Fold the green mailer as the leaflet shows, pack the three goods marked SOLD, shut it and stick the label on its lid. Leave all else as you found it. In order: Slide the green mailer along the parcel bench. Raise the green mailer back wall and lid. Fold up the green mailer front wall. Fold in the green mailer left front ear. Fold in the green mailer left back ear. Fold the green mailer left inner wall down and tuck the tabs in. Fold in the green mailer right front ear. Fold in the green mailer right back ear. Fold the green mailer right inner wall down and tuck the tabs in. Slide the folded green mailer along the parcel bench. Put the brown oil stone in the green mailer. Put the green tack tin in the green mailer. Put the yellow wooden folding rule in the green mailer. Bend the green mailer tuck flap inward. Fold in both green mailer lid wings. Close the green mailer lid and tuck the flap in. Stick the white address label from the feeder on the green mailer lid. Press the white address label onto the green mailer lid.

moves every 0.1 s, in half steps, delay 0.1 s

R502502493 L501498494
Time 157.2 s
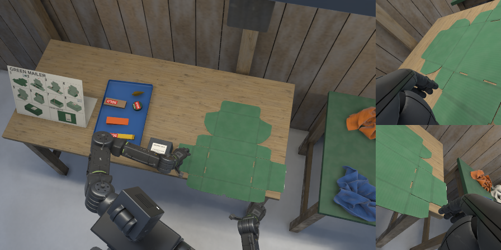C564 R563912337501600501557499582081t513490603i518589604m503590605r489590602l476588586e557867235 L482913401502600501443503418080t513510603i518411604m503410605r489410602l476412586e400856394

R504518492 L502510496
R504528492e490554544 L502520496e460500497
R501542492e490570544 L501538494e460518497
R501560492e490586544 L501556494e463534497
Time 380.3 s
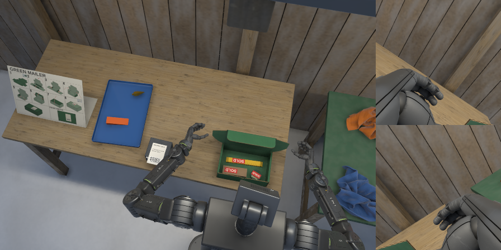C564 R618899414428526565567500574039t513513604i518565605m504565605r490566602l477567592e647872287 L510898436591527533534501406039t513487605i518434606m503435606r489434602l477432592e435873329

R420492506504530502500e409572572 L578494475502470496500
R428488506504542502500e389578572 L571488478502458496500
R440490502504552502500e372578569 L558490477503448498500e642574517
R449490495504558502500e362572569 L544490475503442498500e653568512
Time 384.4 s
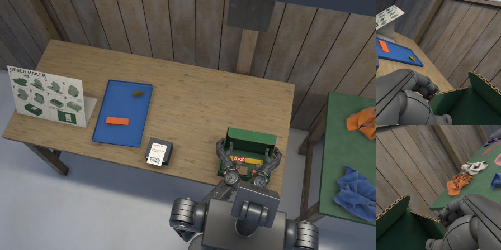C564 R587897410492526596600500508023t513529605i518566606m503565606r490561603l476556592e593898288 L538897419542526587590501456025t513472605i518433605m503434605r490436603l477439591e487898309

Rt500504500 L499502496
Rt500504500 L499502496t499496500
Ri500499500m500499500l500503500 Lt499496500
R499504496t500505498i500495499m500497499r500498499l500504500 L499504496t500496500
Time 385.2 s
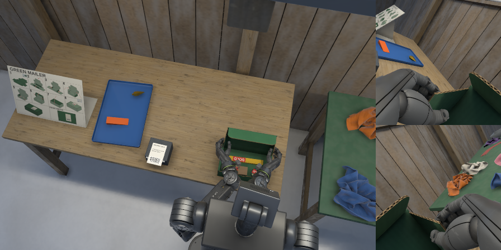C564 R588897410492526596600500508002t514545600i518560605m503560605r490559602l476559592e594898288 L537897419542526587590501456016t513463604i518434605m503434605r490436602l476438591e486898309

Rt501507497i500491498r500499500 Lr500502500
Rl500499500 Lr500502500
Rr500499500 Lt500494497i499508498m500503499r500502500
Rt501508496i499490498m500496499r500499500 Lr500502500
Rl500499500 Lr500502500l500501500
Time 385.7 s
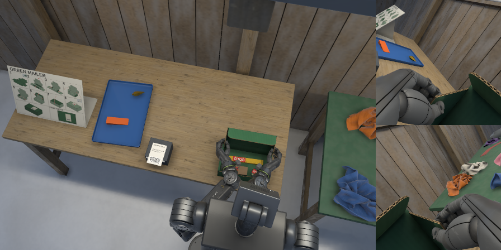C564 R588897409493526596600500508001t514546600i517560605m503559604r490558602l477558592e594898288 L537897419542526587590501456000t514452599i517439605m503439604r490440602l476440591e486898309

Lt501494497r500502500
Rr500498500 Lr500502500
Lr500502500
hold
Lt501493497r500502500
Rt501509495
hold
Lt501493496i500509498m501504499r500503499l500501500
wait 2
Lt501492496r500502500
R498502497 L502502496
Re503504565 Le523504562
Re503512568 Le525512564
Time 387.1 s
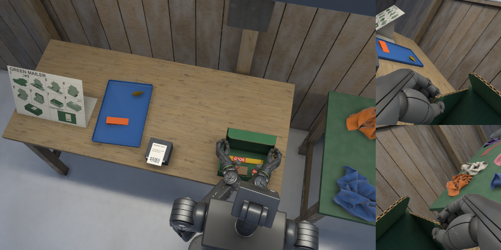C564 R588897410493526596600500508000t513546600i517559605m503559604r489557602l477557592e594898288 L537897419542526587590501456000t514452600i517440605m504440604r489441602l476441591e486898309

Re501522566 Lr500503499e526520563
Re497526567 L501502494e529526560
Rr500498500e495532568 Le531532559
Re495538568 Lt501491495e532536561
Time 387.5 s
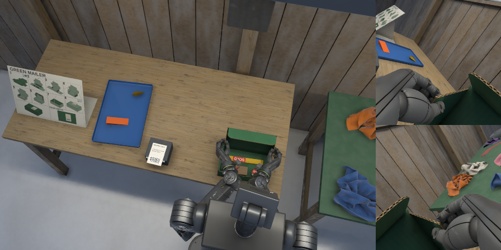C564 R588897410493526596600500508000t513546600i517559605m503559604r489557602l477557592e594901289 L537897419542526587590501456000t514452600i517440605m504440604r489442602l476441591e486901310

Re495542571 Le533540562
Rr500497499e493544572 Le535544564
Re494546574 L502500496e536546566
Re493546575 Lm500503500e536546566
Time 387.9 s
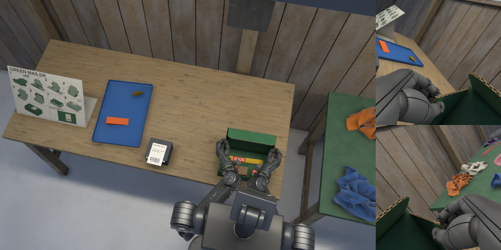C564 R588897410493526596600500508000t513546600i517559605m503559604r489557602l477557592e594909291 L537897419542526587590501456000t514452600i517440605m504440604r489442602l476441591e487909311

Re493546575 Le536544566
Re493544575 Le534544567
Re494542576 Le535542568
Re494542576 L504502495e535542568
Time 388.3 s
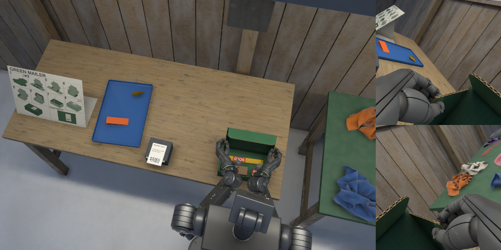C564 R588897410492526596600500508000t513546600i517559605m503559604r489557602l477557592e593917294 L537897419542526587590501456000t514452600i517440605m503440605r489442602l476441591e490917314

Re496538575 Le536538566
Re496532572 L504504495e533532565
Re495524568 Le529524560
Re497518564 Le528518559
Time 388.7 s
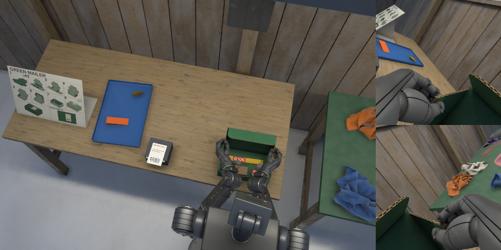C564 R588897410492526596600500508000t513546600i517559605m503559604r489557602l477557592e592925299 L537897419542526587590501456000t514452600i517440605m503440605r489442602l476441591e493925317

R495504496
Re500504554 Le522504551
hold
hold
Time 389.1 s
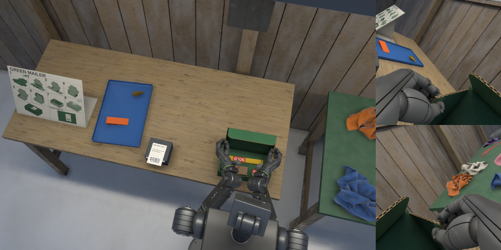C564 R588897410492526596600500508000t513546600i517559605m503559604r489557602l477557592e591929301 L537897419542526587590501456000t514452600i517440605m503440605r489442602l476441591e494929319

hold
hold
R487508485 L513508483e508490544
R478512474 L519514471502502499500t502490495i501509499m499504499l500501500e506494535
R477518462 L518520460e502496523
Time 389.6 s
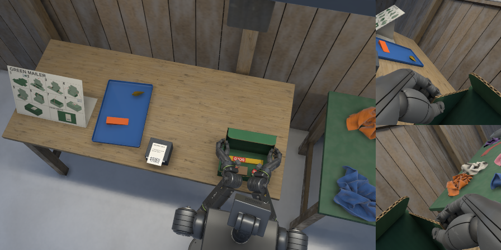C564 R588897409492526596600500508000t513546600i517559605m503559604r489557602l477557592e591930301 L537897419542526587590501456000t514452600i517440605m503440605r489442602l476441591e494930320

R479522458 L508524454506502498500
R483526453499500498500 L502530452510502497500
R484530452497500500500 L497536452517502493500t501488494i499511498r500501500l501501500
R484536452496500498500 L497540452520502490500
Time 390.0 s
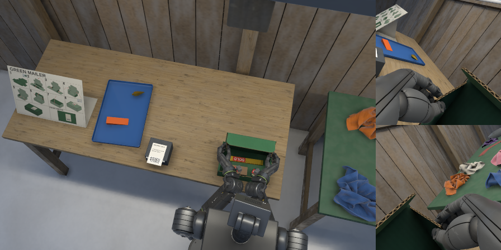C564 R585900404493526596600500507001t513545601i517560605m503559604r489556602l477557592e590931295 L538900413543523587590500456001t515453601i519439605m502440605r489443602l476442591e491931315

R484538455494498499500 L497544452522502489500
R486542458 L497548455523502491500e468500511
R486544461494498499500 L496550458523502491500e468498521
R488544464 L497550462520502490500t501487493m501505499
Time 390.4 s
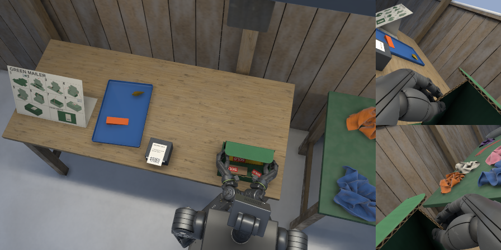C564 R584905397493529596600501507001t513545601i517560605m503558604r489555601l477557592e590932287 L537905406544511589590500456001t514453601i519439605m502440605r489442602l477443591e484932307

R489542468496500498500i500490498m500498500l500499500 L496546468518502491500
R491536474496500498500 L500540473514502495500
R493530480 L500532480512502496500
L501524484
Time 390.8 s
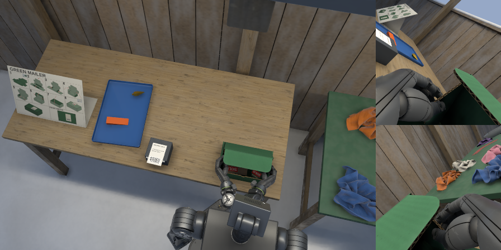C564 R583911392493530595600500507001t513545601i518560605m503558605r489554601l477556592e591931281 L536911402545499590590500455001t514452601i519439605m503440605r489442602l477443591e477931304

hold
R495508494499498498500
hold
hold
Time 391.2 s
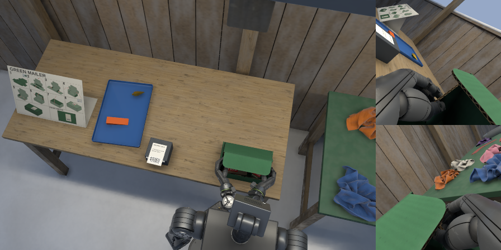C564 R582913391493531595600501507001t513545601i518560605m503558605r489554601l477556592e591931279 L536913401545495589589501455001t514452601i519439605m503440605r489442602l477443591e476931304

Lt502486492i499512497
Rt501505498i500495499m500499500
Rt500501500i500499500m500500501
Rt500499500i500501500m500501500r500501500l500501500
Rt500498500i500502500m500502500r500502500l500502500
R496506495t500498500i500502500m500503500r500503500l500503500
Rt500497500i500502500m500503500r500504500l500504500
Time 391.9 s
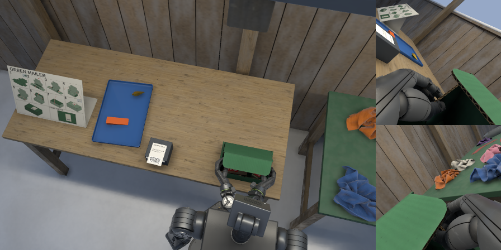C564 R582913391493532595600500507005t513544601i518563605m503560605r489556601l477557592e591931279 L536913401545495589589501455001t514453601i519439605m503440605r489442602l477443591e476931304

Rt500484502i500508500m500509500r500509501l500508500
Rt500472503i500515500m500516499r500512501l500512500
Rt500468503i500521499m501521499r500514501l500513500
Rt500471501i500517499m500520499r500520500l500514498
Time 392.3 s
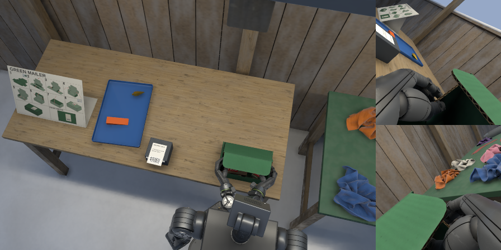C564 R582913391493532595600500508037t513524604i518575606m503573605r489567602l477568592e591931279 L536913401545495589589501455001t514453601i519439605m503440605r489442602l477443591e476931304

Rt500479500i500508500m500511500r501518500l500510497
Rm500503500r500512499l500507497
Ri500498501m500497501r500502499 Lt502485491i499511498r501501500
Ri500498500m500495500r500496500l499503499
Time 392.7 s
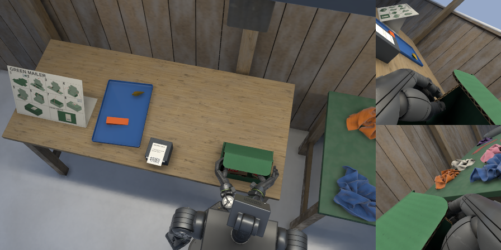C564 R582913391493532595600500508075t513499605i518586605m503587605r490586602l478579590e591931279 L536913401545495589589501455000t514452601i519439605m503440605r489442602l477443591e476931304

Ri500497500m500495500
Ri500497500
Ri500497500 L504504495
Rr500499500
hold
R500504493
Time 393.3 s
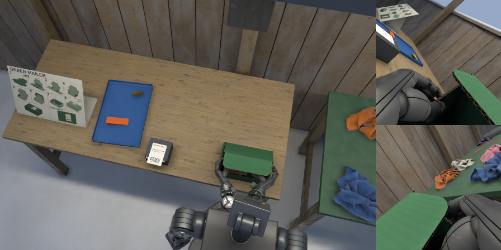C564 R582913391493532595600500508070t513498605i518581606m503581605r490581602l477582589e591931279 L536913401545495589589501455000t514452601i519439605m503440605r490442602l477443591e476931304

R501502487
R502498479
R502494466e484502522
R502490452e478502507
R504486438e485500496
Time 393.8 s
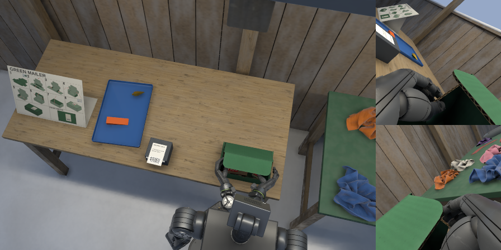C564 R583912389493532595600500508070t513498605i518580606m503581605r490581602l477582589e591931277 L536913401545495589589501455000t514452601i519439605m503440605r490442602l477443591e476931304

R507484425e498498491
R502472439502498496500e504502512
R486454471505492494500e496508552 Lt502484490
R475442516509480488500e505516595
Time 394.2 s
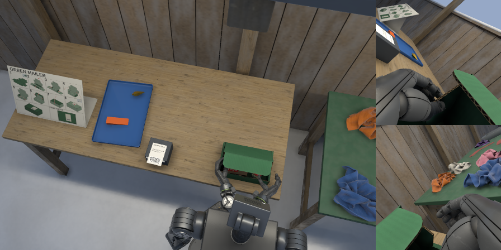C564 R584908379492532594600500508070t513498605i518580606m503581605r490581602l477582589e591929267 L536913401545495589589501455000t514452601i519439605m503440605r490442602l477443591e476931304

R469444555511464482500e533516630
R478454581509448476500e574510644
R495462591508440474500e612496646
R517466587505436474500e647474640
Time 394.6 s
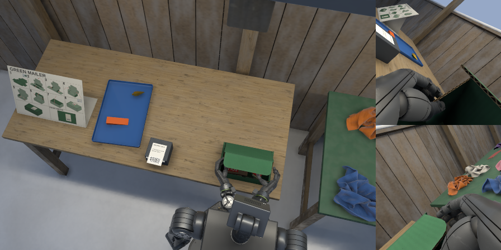C564 R580899386479529594597492524071t512498604i518580606m503581605r490581602l477582589e595931276 L536913401545495589589501455000t514452601i519439605m503440605r490441602l477443591e476931304

R535468578503434473500t501500500
R548466559498436470500
R557466537492438469500
R556464516487440465500
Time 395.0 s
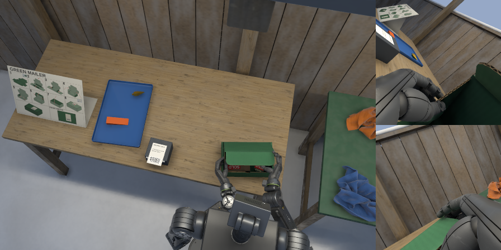C564 R582894399451532581580478556071t512498604i518581606m502581605r490582602l477582589e620925290 L536913401545495589589501455001t514453601i519439605m503439606r490441602l477443591e476931304

R548468497480442460500m502501501
R530470480477444455500m501500500 Lt503482489i498508498r500501500
R505474466475446449500
R468484456475448446500t501502501m499500500
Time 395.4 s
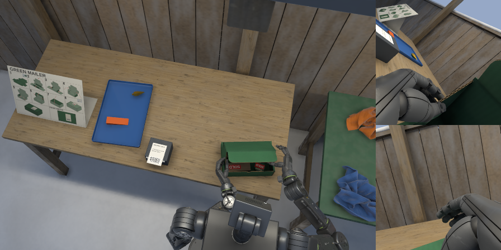C564 R589889401436551558550470581071t512497604i518581606m504581605r490581602l477582589e649902295 L537913401545496589589501455001t514454602i518441605m503439605r490441602l477443591e476931304

R424500451477448445500
R389516457479446444500
R369528474480444445500
R385538488484452455500t500499500
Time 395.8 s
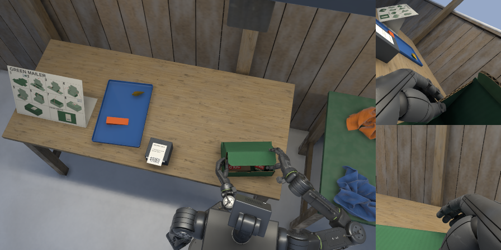C564 R581888394442575533516471594070t513498605i518581606m503581605r490581602l477582589e657887304 L537913401545496589589501455001t514454602i517441605m503439605r490440603l477443591e476931304

R423550500491468472500
R462556503e464516549
R485554503
R493552500t500500499
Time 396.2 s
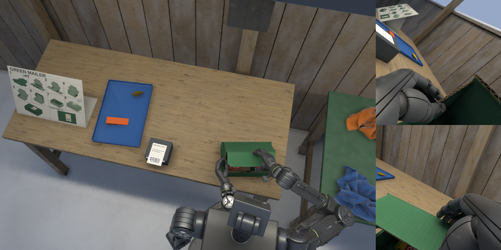C564 R568895394453587518492476597070t513497605i518581606m504581605r491582602l477582589e650889319 L537914401545496589589501455001t513454602i517441605m503439605r490440603l477443591e476931304

R490552500r497501501
R487544499493496500500m498504501 L500502500500500500500
R488534497m497505501r495502502
Rr494502502
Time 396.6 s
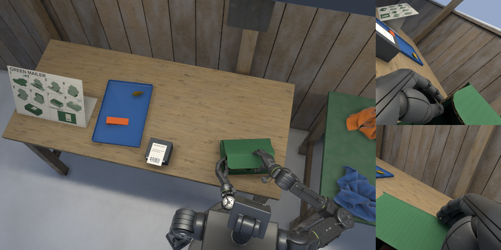C564 R569900396454587520492474596069t513498604i518581606m506578605r494580601l477582589e650891317 L537914400545496589589501455001t510454601i516440605m503439606r490440603l477443591e476931304

Rm497502500r495503501 Lt501500501i501506499r500503499
Rm499499500r495504501 Lt500506504i500504500m500501500
Rr496504500 Lt500508505i500502500m500499500r499501500
Rm501499500 Lt500505503m501500500
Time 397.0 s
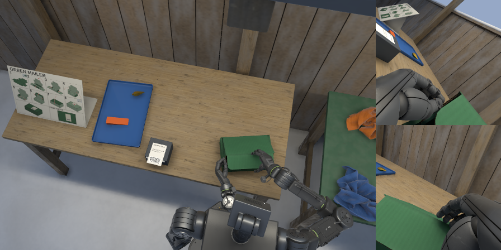C564 R568903396454587517491476597071t513497604i518581606m502582606r489580603l477582589e650891317 L537914400545496589589500455000t513448600i518442605m503443605r490443602l477443591e476931304

Lt500502501i500503499m500502500
R495502494500498500500 L498500497500500500500t500502499m500502500r500501500
Rr499503500 Lt500498499
L498500497
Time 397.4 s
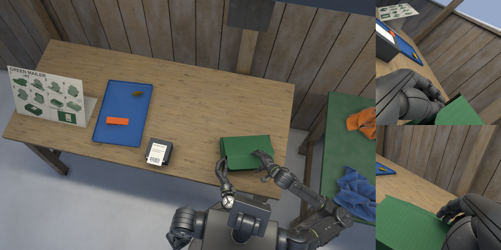C564 R568902396454587517491476597071t513497604i518581606m503581606r488581603l476582589e650891317 L536913400545496589589500455000t513454602i517444605m503444605r489444602l477443591e476931304

R494502492500500500500r500504499 L500502497500500500500t501501500i500502500m500501500r500501500
Lt501500499i500503500m500501500
R493500490 L499504496t501499498r500501500
R495494489 L499508496t500497500i500501500
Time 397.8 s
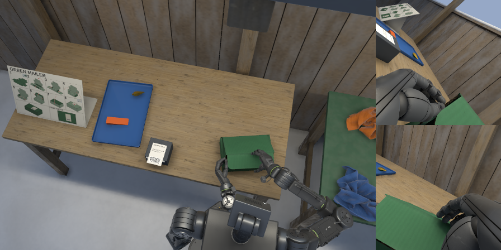C564 R568902396454587517491476597071t513497604i518581606m503581606r489582602l476582589e650891317 L536913401545496589590500455000t513454602i518445605m503444605r489445602l477443591e476931303

R495492486498498501500 L499510496501502502500t500499500r500501500
R495498489r500501500 Li500502499
R496506491 Lt501498500i500502500
R494508492r501499500 Lt501497500r500501500
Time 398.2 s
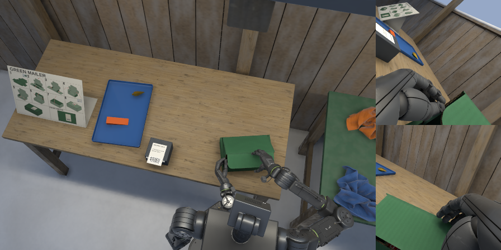C564 R569902396453587517491477597071t513497604i518581606m503581606r489585602l476582589e650891317 L536913401545496589589500455000t513454602i518445605m503445605r489445602l477443591e476931303

Rr500498500 Li500501500
R491506492 Lt500501499i500502499m500501500
Rr499498501 Lt500503500i500502499
Rr499498501 L501504494t500501500i500501499l499499500
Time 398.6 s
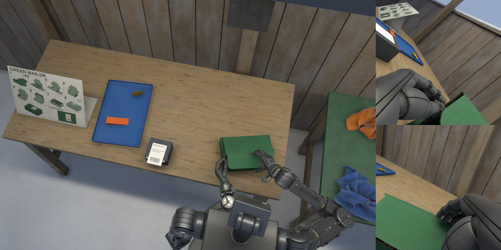C564 R569902396453587517492476597071t513498604i518581606m503581606r490583601l476582589e650891317 L536914401545496589589500455000t513454602i518445605m503445605r489446602l477443591e476931303

Rr499498501 Lt501497500i500501500r500501500
Lt501496499i500501500
hold
L501506494
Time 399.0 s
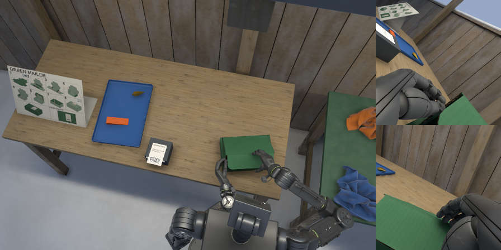C564 R569902396453587517492476597071t513498604i518581606m503581606r490581602l476582589e650891316 L536914400545496589589500455000t513453602i518445605m503445605r489446602l477442591e476931303

Rr499499500 Lt500501501i500501500
hold
Lt500499500
Lt501496499i500502499r500501500
hold
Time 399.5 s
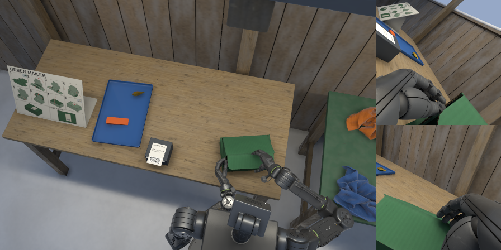C564 R569903396453587517492477597071t513498604i518581606m503581606r489581602l476582589e650891316 L536914400545496589589500455000t513454603i518445605m503445605r489446602l477442591e476931303

hold
L499506496t500503501i499500500m500499500r500499500l500499501
L495506494t499519503i499494500m500493500r500493500l500494501
L487504492t500530503i500489501m500488501r500487500l500490500
L479504488t500529501i500489500m500489500r500488500l501490499
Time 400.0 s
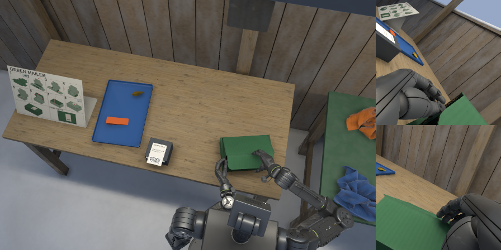C564 R569903396453587517492477597071t513498604i518581606m503581606r489581602l476582589e650891316 L536914400545496589589500455001t513458604i517444605m503444605r489445602l476440592e475931303

L468502484t500522499i500493500m500493500r500492500
Rr499500501 L459500481500502500500t500514498l500497500
L451494481485504489500t500506499
L448486486463506473500e516502495
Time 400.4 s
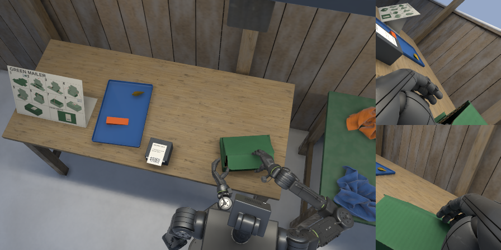C564 R569903396453587517492477597071t513498604i518581606m503581606r490581602l476582589e650891316 L532914399545496589589500454042t512488604i517433605m503433605r489433603l477430591e471930301

L447484492447516465500e514504505
L448484493444528467500t500499500e495502526
Rr499501500 L456490498465542489500e455492543
L467500502495554514500e411476561
